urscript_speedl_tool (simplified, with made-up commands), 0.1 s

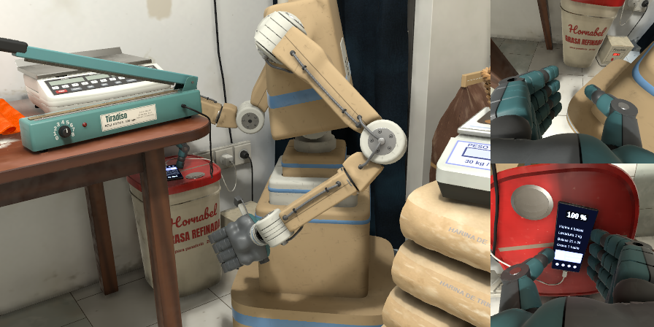R -317 644 1873, 0 100 1, -88 1 -47, 69, tips 0 -50 180, 43 45 183, 14 45 183, -14 45 183, -43 45 183. L -70 730 1393, -43 54 72, 82 -11 56, 49, tips 0 39 181, 43 -36 184, 14 -36 184, -14 -36 184, -43 -36 184. Camera 1120, -2 33 94, 100 5 0

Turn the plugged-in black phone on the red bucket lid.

right: speedl(in_tool([-0.002, 0.002, -0.010, 0.00, 0.00, 0.00]), a=5)
right: rq_move(139)
right: set_thumb([0.000, -0.010, 0.000])
right: set_index([0.000, 0.010, 0.000])
right: set_middle([0.000, 0.010, 0.000])
right: set_ring([0.000, 0.010, 0.000])
right: set_little([0.000, 0.010, 0.000])
left: speedl(in_tool([0.000, 0.000, 0.000, 0.00, 0.00, 0.00]), a=5)
left: rq_move(174)
left: set_thumb([0.000, 0.000, 0.000])
left: set_index([0.000, 0.000, 0.000])
left: set_middle([0.000, 0.000, 0.000])
left: set_ring([0.000, 0.000, 0.000])
left: set_little([0.000, 0.000, 0.000])
